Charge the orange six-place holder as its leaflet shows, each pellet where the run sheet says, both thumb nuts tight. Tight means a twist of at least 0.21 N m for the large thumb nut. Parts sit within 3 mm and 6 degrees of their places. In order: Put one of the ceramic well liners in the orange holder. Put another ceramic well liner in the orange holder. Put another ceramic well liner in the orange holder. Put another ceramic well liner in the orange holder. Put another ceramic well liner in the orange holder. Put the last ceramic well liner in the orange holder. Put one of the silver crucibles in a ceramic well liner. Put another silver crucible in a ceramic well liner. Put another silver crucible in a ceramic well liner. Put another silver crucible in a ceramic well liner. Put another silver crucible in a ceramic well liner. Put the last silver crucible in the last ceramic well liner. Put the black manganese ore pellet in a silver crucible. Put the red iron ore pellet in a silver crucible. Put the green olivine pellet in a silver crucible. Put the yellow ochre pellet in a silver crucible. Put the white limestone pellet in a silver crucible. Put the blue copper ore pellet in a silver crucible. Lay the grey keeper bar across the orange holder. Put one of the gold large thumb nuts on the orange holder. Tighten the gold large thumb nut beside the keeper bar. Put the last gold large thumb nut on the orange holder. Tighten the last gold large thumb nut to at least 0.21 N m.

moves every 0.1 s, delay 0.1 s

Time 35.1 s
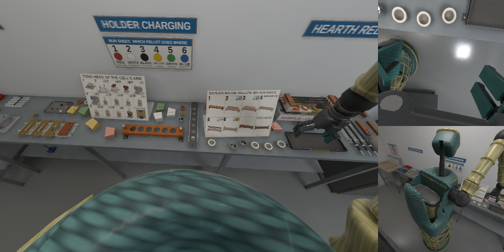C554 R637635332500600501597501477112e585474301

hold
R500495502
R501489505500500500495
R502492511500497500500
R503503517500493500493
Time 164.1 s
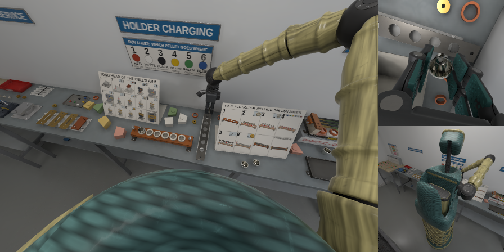C554 R527660396500600500520500598035e593525337

R457500469500500500500e471489504
R460500465e471487502
R463500462500500500500e471486500
R464500460e471485499
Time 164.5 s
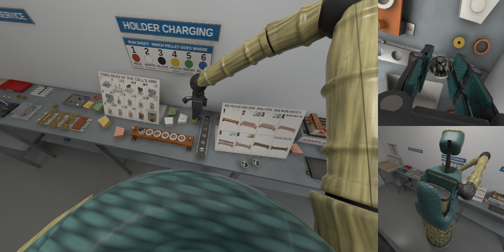C554 R511660384500600500520500598035e583521338

R465501460e470487499
R467502462e468488499
R472508467e470495501
R478514473e473501503
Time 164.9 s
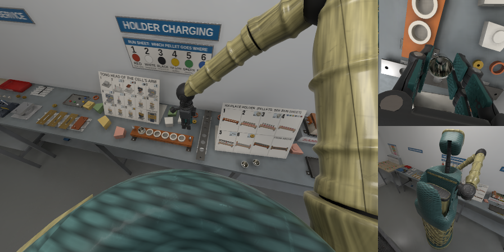C554 R496661367500600500520500598035e569514337

R486519482e478507505
R492518490e485508505
R497510496e494505503
Re499501501
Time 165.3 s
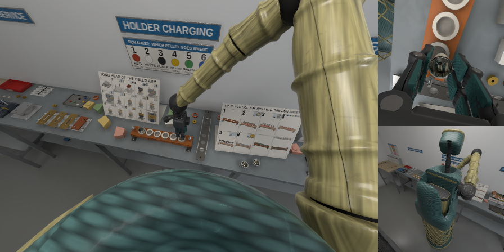C554 R488669358500600499520501598035e558517339

hold
hold
hold
hold
R499500499
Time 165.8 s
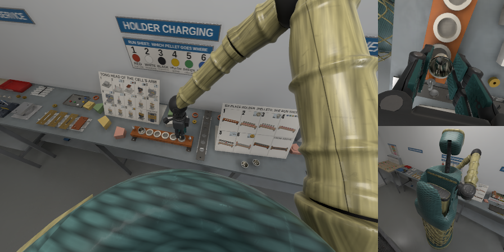C554 R489669358500600499520501598035e558517339

R498501497501500500500
R498502497
R498502498
R499502499
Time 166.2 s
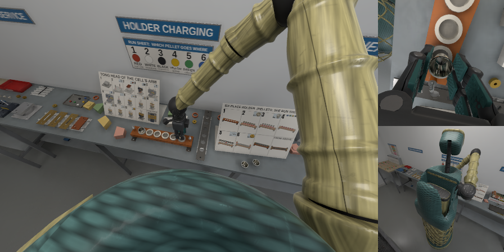C554 R488670357500600500520500598035e556516339

R500504500
R500504500
R499504500
R499505500
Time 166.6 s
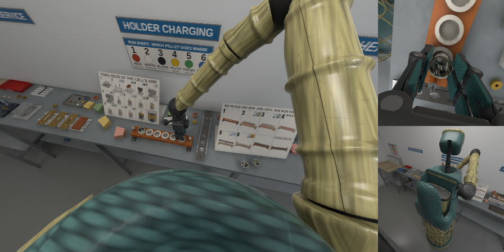C554 R488672357500600500520500598035e555518340

R500505500
R500505500e502505502
R500504500e502505502
R500504499
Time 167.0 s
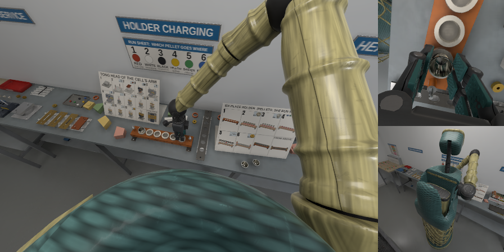C554 R488674357500600500520500598035e555519340

R500504499
R500505500
R500505500
hold
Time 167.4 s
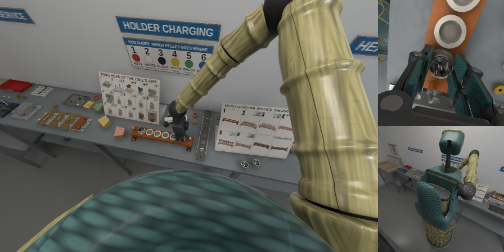C554 R488676357500600500520500598035e554521341

R500501500
hold
hold
R500500500500500500514
hold
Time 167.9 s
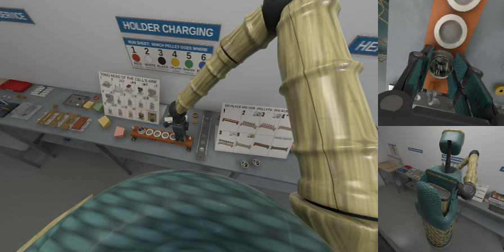C554 R488676357500600500520500598041e554521341

hold
hold
R500497500
R500486500
R501476501
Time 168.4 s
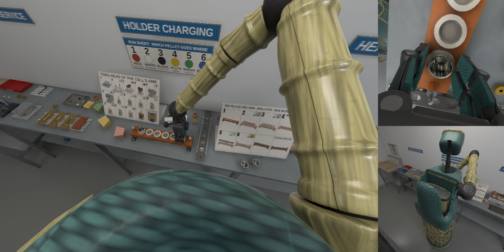C554 R488675357500600500520500598049e555519340

R505471506
R511474514e528491495
R520483526
R527492535499500500500
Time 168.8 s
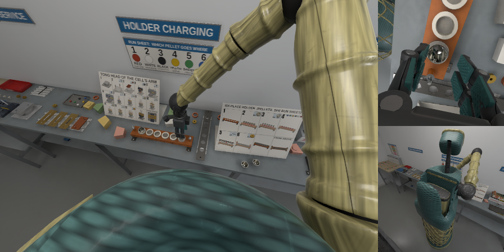C554 R491664362500600501520499598049e565515338

R530496539
R531497541e534516502
R533497541
R535498540
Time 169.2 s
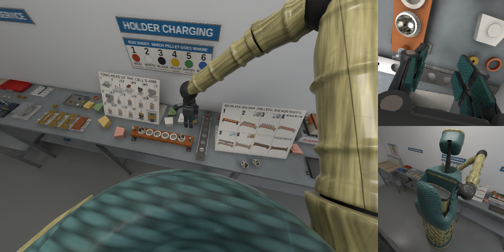C554 R505662379500600500520500598049e580521339

R537498538
R540498535e531513497
R544498530
R546499525500500500500
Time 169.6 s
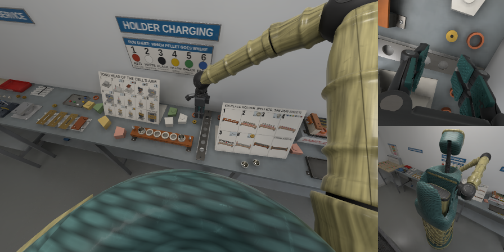C554 R521661395500600500520500598049e593526337

R548499519
R549501513e533506490
R552501508e535505487
R554502502e535503485
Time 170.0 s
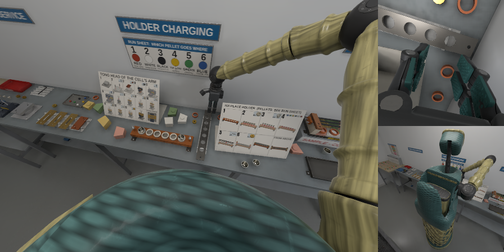C554 R540661402500600500520500598049e603528335

R554502497e534501483
R551501494e533500482
R552502492e533501480
R553502492e533502479
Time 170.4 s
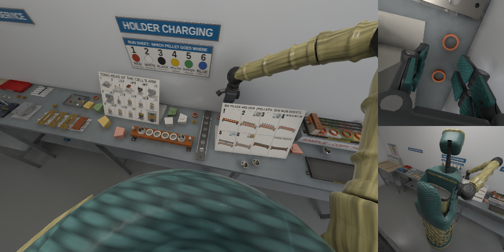C554 R565662401500600500520500598049e622530325

R553502492e532503479
R552502492e530503479
R552504492e529505479
R552505492e528507479
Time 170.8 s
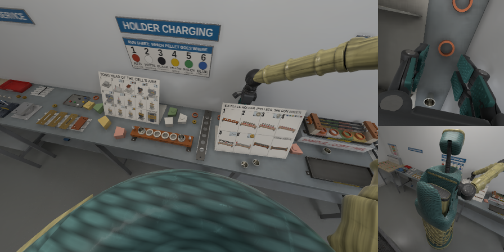C554 R586663398500600500520500598049e632531318

R552507492e526509480
R551510492e524511481
R548513493e521511483
R542514494e518512486
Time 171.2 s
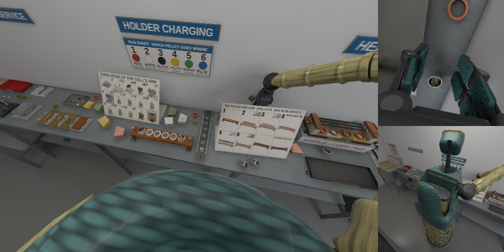C554 R611667395500600500520500598049e646536307

R533511495
R521508496
R510503498500500500500
hold
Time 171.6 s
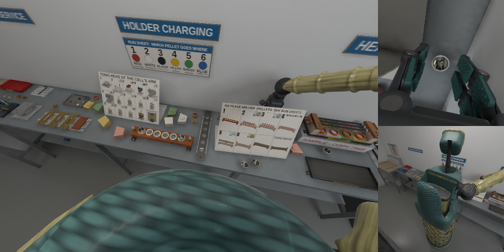C554 R624672393500600500520500598049e651539304

hold
hold
hold
R503507501
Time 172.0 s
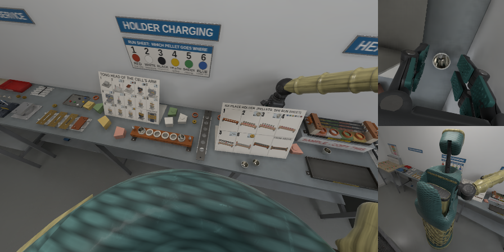C554 R624671393500600500520500598049e651539304

R507516502
R508524502
R507526502
R503522500e500515505
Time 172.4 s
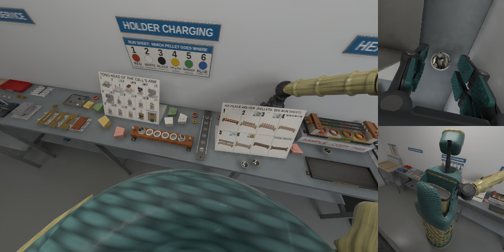C554 R627679394500600500520500598049e650545306

R500516499e500512504
R499507499e500506502
R499502500
hold
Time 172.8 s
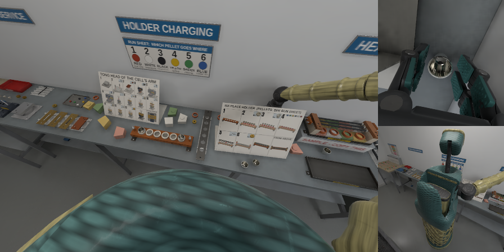C554 R628685393500600500520500598049e650548307

R499499500500499500481
hold
hold
hold
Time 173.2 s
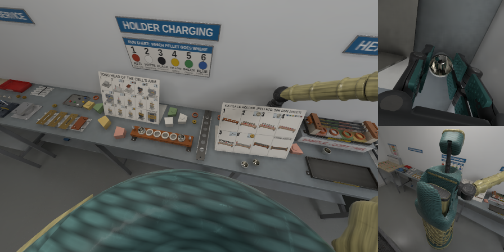C554 R627685393500600500519500598033e651548307

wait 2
R499488500
R497476500
R489467501
R479465501e495477497
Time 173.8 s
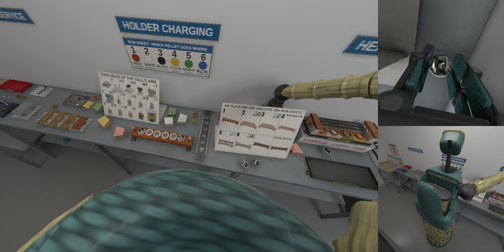C554 R626678394500600500520500598033e650542305

R465470503e489479504
R455479504e483482511
R449485505e479486516
R448488505500501500500e477489518
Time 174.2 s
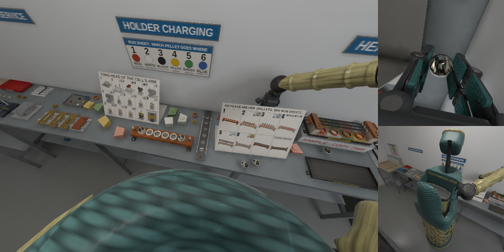C554 R611667395500600500519500598033e644534309

R447490506e474490520
R446492506500500500500e473492521
R446494507e471494522
R446496508e470496522
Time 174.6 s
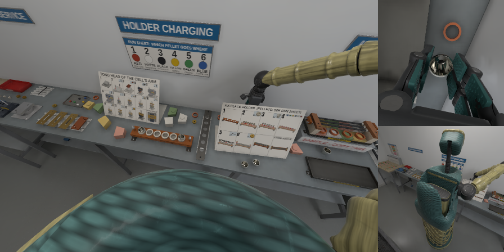C554 R588663397500600500520500598033e632530318

R445497507e468497522
R445497507e467497521
R446497507e467498520
R447497506e467499519
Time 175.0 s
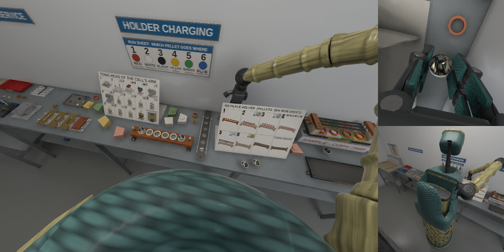C554 R564662400500600500520500598033e617529327

R446497503e467498517
R446498499e466498516
R446498495e466496514
R447498491e466495512
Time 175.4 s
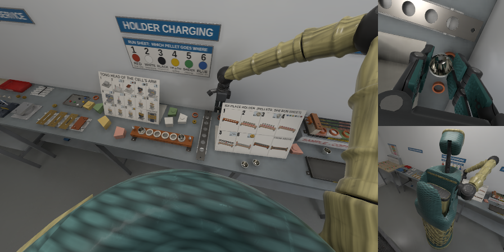C554 R544661401500600500520500598033e606528333

R448498486e467494510
R449498482e467493508
R451499478e468492506
R454500474e469492505
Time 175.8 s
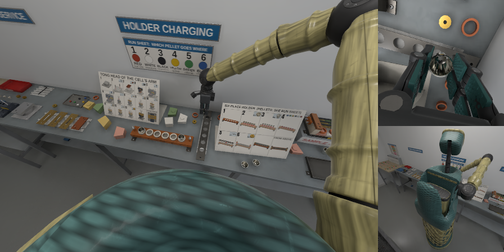C554 R519660395500600500520500598033e587524338

R455500470e468491504
R457500468e468490502
R458500466500500500500e467490501
R458499466e466491501
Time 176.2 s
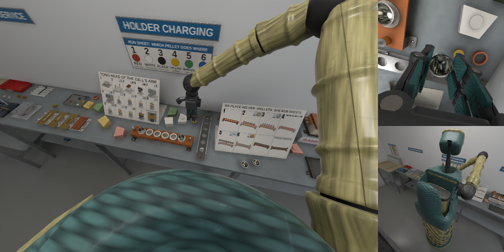C554 R500660381500600500520500598033e573520339

R459500466e465491500
R460502467e464493499
R465507471e466498500
R472513475e471503502
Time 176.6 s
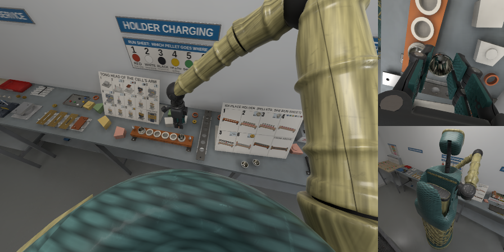C554 R482661367500600500520500598033e557517339

R482518482e478508504
R491519489e484509504
R497512495e492506502
Re498501500
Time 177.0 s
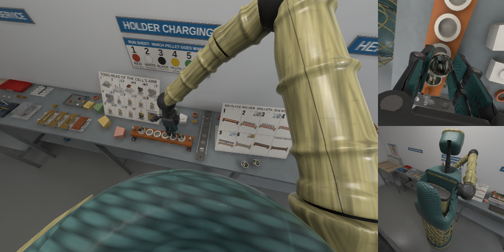C554 R475669360500600499520501598033e549520341

hold
hold
hold
hold
hold
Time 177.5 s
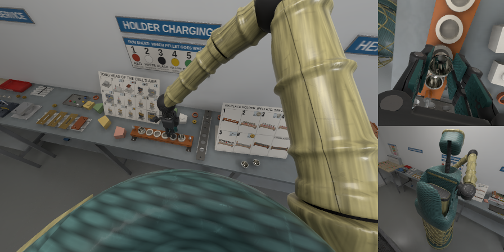C554 R475669360500600499520501598033e549520341

R501500500
hold
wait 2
R500501500
R500503499
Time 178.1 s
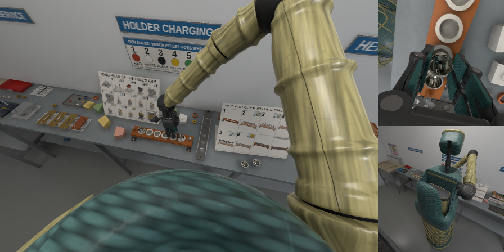C554 R476669360500600499520501598033e549520341

R501505499
R500505499
R500505500501500500500
R500505500
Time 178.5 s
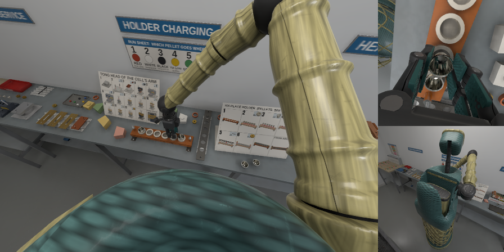C554 R476671360500600500520500598033e548521341

R500505500
R500505500
R500506500
R500506499e501506503
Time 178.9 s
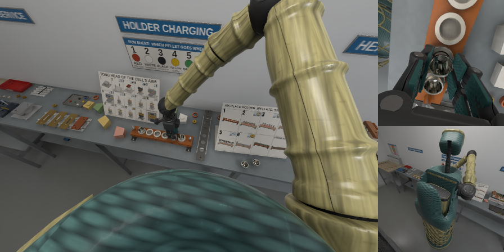C554 R476673360500600500520500598033e547522341

R500505499e502506503
R500505500e500504502
Re498503501
R499501500
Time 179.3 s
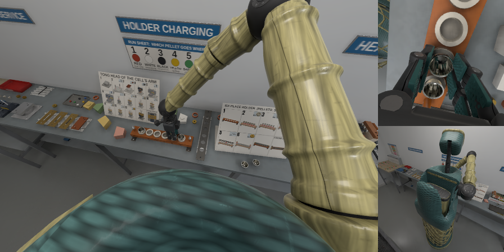C554 R476676360500600500520500598033e547524342

hold
R500500500
hold
R501500500500500500516
hold
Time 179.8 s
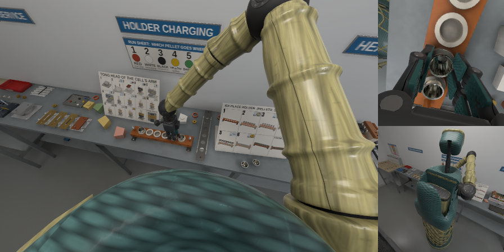C554 R476676360500600500520500598035e547524342

R500500500
hold
R500494500
R501484499
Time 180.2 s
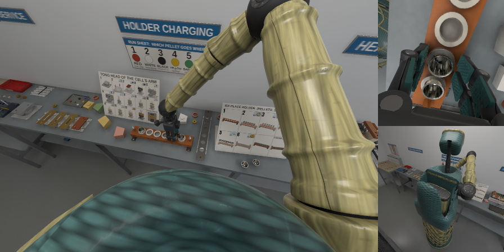C554 R476675360500600500520500598049e547524342

R505476499
R510473497500501500500
R517475496499503500500
R523479496499505500500
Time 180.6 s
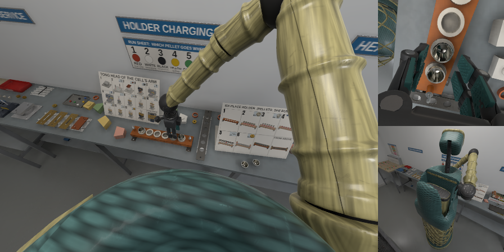C554 R479666359500600501521500598049e551517339

R530483494500507500500e526481490
R536486492500508500500
R542490491500508500500
R548494490500509500500e529482486
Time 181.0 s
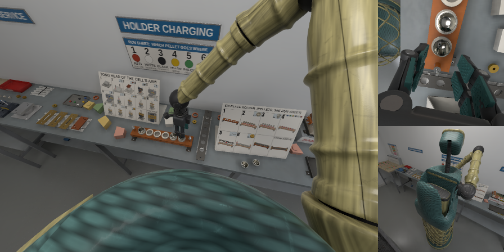C554 R493659356500600500531500595049e561508335

R551498489499510499500e530485487
R552500489499511499500e528487487
R553502489500511499500e527487487
R553503488500510500500
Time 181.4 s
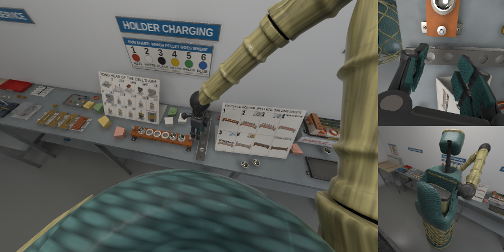C554 R518658351500600500547500588049e576500327

R553504488500510500500
R553504488500511499500e524491487
R553503488500511499500
R553503488500510499500
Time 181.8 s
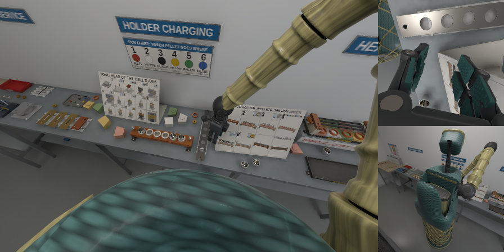C554 R541660346499600500561500579049e588495321

R553504488500510499500e526495486
R553503488500510499500e530497485
R553504488499511499500e529497485
R554504488499511499500e528498484
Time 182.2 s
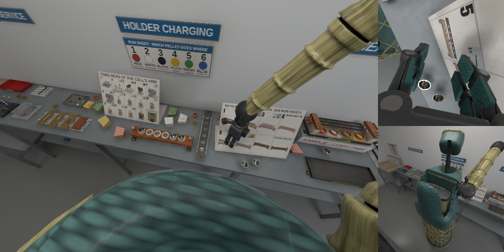C554 R563662341499600500572500569049e601494315

R553504488500510499500e530499482
R553503488500510499500
R553503488500510499500
R553503488500511499500e533502478
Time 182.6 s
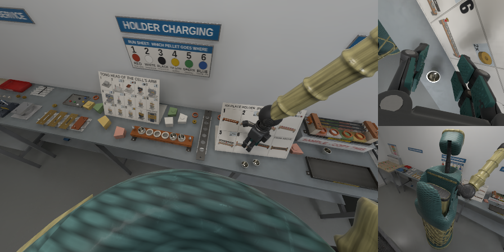C554 R586663336499600500582500557049e615494306

R552503488500511499500e537504475
R553503488500510499500
R553504488500510499503
R552504488500511499500e535507470
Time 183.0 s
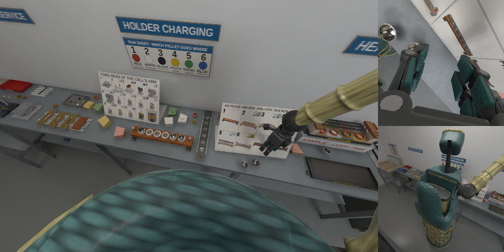C554 R607665331499600500589500545049e628495297

R552503489500511499500e537509466
R553503491500510500500e534510466
R553503492499510500500e532512466
R553503495499510499500e530513467
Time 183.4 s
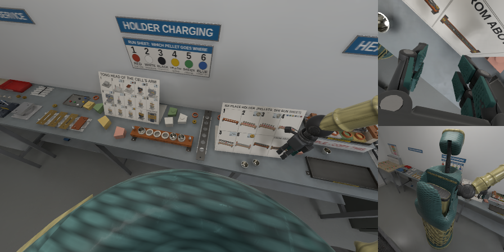C554 R632667326499600500596501529052e648501278

R553503498500511499500e527515470
R553503500500511499500e525516472
R553503503500511499500e523518475
R553504506500510499500e520519480
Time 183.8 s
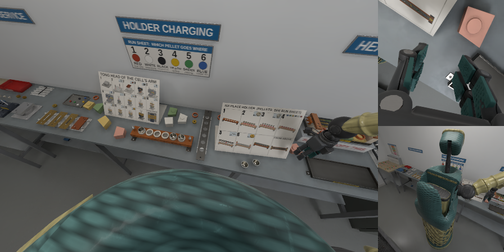C554 R656669327499600500599501513052e660509264

R553504508500510499500e517520484
R552503511500511499500e515521488
R551503514500511499500e514522493
R549504518500510499500e512523500
